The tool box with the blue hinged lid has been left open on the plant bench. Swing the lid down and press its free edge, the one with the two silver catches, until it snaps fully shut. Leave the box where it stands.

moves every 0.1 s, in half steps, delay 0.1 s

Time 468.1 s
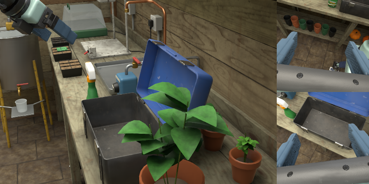C523 R448555469550569552577493436094e350540452 L306554507573557538542505410094e267541413

hold
R508502506496498498500
R520502513493494497500
R543506526485490493500
R564510537480486491500
R582516547474482489500
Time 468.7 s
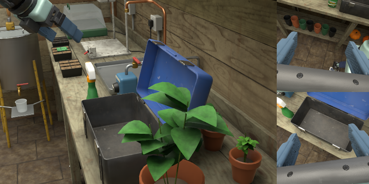C523 R453556472550571550579487440094e352539452 L306554507573557538542505410094e267541413

R592518554470478484500
R599520557468476484500
R601522558468476484500
R603526559468478484500
R603528559468478484500
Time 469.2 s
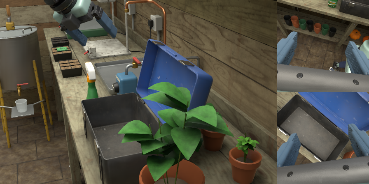C523 R474560484550576541585466460094e370533455 L306554507573557538542505410094e267541413

R602530561468478484500
R601532558468476484500
R599536557468476484500
R598540555468476484500
R597544557468478484500
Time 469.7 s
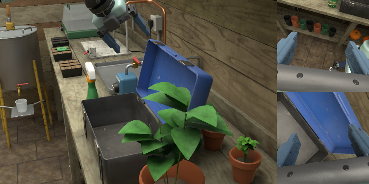C523 R499568499554579530584447490094e396533462 L306554507573557538542505410094e267541413

R596546554466478483500
R589546551468478484500
R581544545472480485500
R562538537477482488500
R547528527483488490500
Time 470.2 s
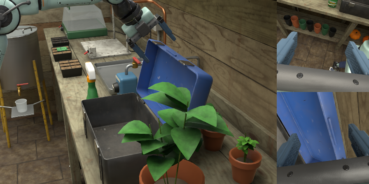C523 R517578510558579521577439515094e413538467 L306554507573557538542505410094e267541413

R528518515490492493500
R514508508
R504502502498498499500
hold
hold
R502502501500500500496
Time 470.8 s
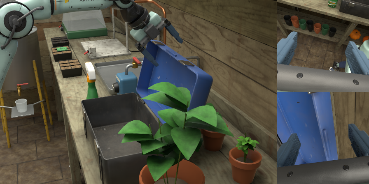C523 R522581513560578519574437523094e419541469 L306554507573557538542505410094e267541413

R514506504499500506500
R525514509496500514488
R534526513493500521500
R534536513492500523500
R526540510494502524500
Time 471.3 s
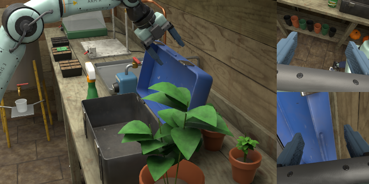C523 R525583514555582517578443524078e427546471 L306554507573557538542505410094e267541413

R515536505495502522500
R506534501495500515500
R500532500497500507497
R486522496498500504497
R473506492
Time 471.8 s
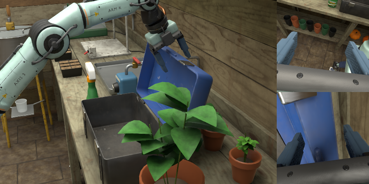C523 R529591515542590513586456526075e439557475 L306554507573557538542505410094e267541413

R461490489
R454480486
R440476482
R427476478500500500497
R408480474496502494500
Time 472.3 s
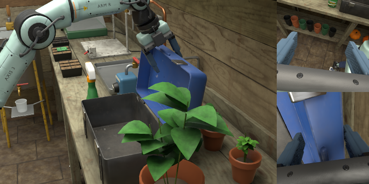C523 R521589513542590513586456526075e430548472 L306554507573557538542505410094e267541413

R395488471493506490495
R388496467488508482500e361444477
R388504467486512478500
R391518469484514473500
R397532471484516471515
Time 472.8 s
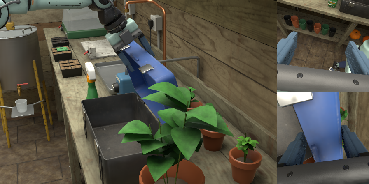C523 R498586506552585506582448525068e402535466 L306554507573557538542506410094e267541413

R405552473485516469500
R413564474485518469517e378514542
R422574478486518472500
R431576482487518475500
R446576484490514483500
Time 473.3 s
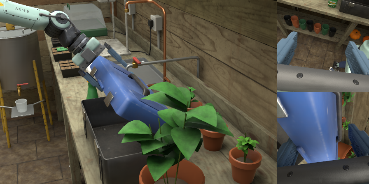C523 R477597500571570489570432521094e373535471 L306554507573557538542506410094e267541413

R457570488495510487500
R470562489497508492500
R474552490
R469538491
R461524489500500500500
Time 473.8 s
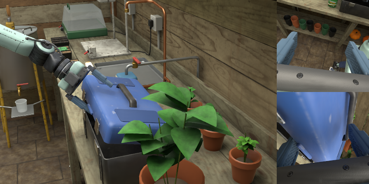C523 R467614497577561480564426519094e359545485 L306554507573557538542506410094e267541413

R457514489
R457510488
R467516492
R477528492
R486534496
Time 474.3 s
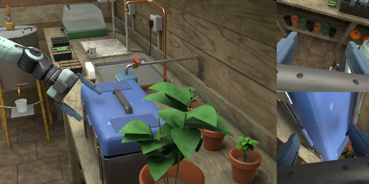C523 R459617494577561480564425519094e352547483 L306554507573557538542505410094e267541413

R493536497
R496532498500502500500
R496526500e495520526
R498518499e496516518
hold
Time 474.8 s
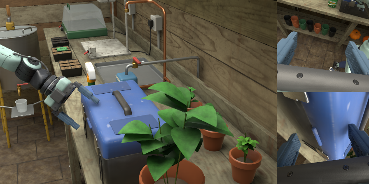C523 R457624493577560479563425519094e350551488 L306554507573557538542505410094e267541413

hold
hold
R497484501
R496454500
R492416499
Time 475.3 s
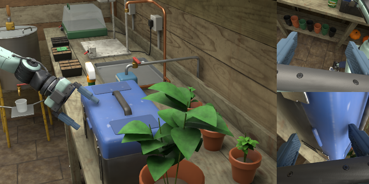C523 R457624493578559479563424518094e348552489 L306554507573557538542505410094e267541413

R487394494
R481382494
R475380493e481480410
R469384491e478490418
R465390489e479498429
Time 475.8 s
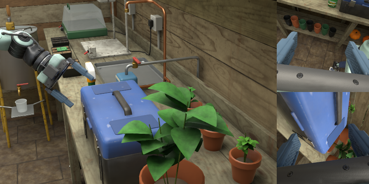C523 R454601493577561480564426519094e346545470 L306554507573557538542505410094e267541413

R468412488e482504448
R475436491
R486466496
R494486499
hold
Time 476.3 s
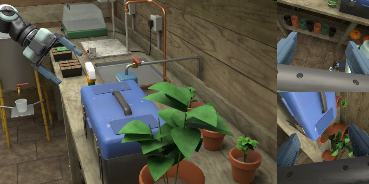C523 R448583491577561479564426519094e343545458 L306554507573557538542506410094e267541413

hold
hold
hold
hold
hold
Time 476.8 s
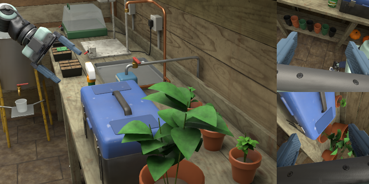C523 R447583491577561479564426519094e342545458 L306554507573557538542505410094e267541413

hold
hold
hold
hold
hold
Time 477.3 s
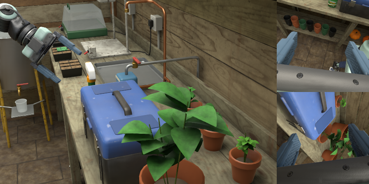C523 R447583491577561479564426519094e342545458 L306554507573557538542505410094e267541413

done
